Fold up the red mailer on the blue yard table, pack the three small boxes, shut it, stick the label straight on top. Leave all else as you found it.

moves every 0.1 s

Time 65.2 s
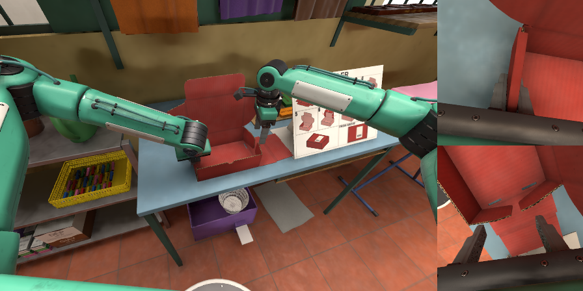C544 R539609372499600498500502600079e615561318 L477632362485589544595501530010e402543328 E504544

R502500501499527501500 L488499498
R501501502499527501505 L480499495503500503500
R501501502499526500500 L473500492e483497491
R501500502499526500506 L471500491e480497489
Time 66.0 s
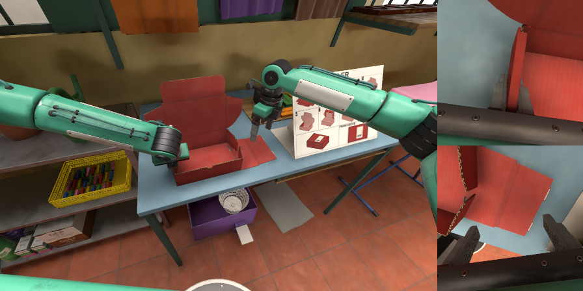C544 R541610375494600497570506571100e616562318 L459631357484588545595502530010e387542319 E504544

R502501503499526501500 L491507497
R502503503499526500505
R501508502498526500500 L497506499
R501515502499524501500
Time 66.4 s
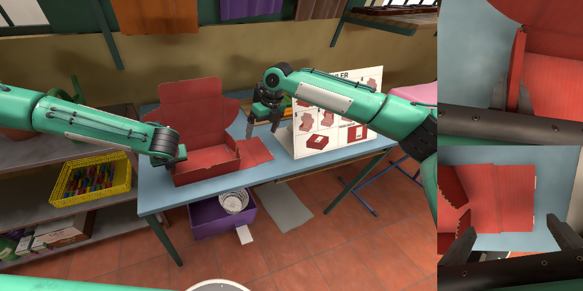C544 R541613376492600497591508540105e616563317 L458632357484588544595502530010e385542318 E504544

R501528501499516501500e500512500
R501538500500508500500
R500535500
R499525499
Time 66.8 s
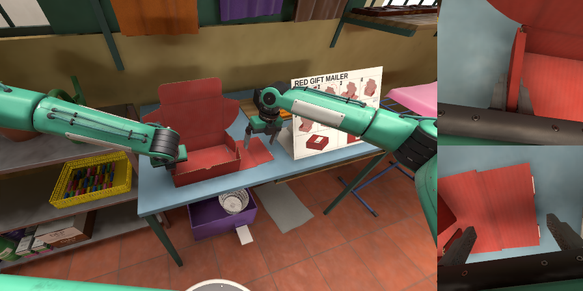C544 R542627377492600498595509529105e617570317 L458633357484588544595502530010e385543318 E504544

R499512500
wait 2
R500499499
hold
R497503503499499500500
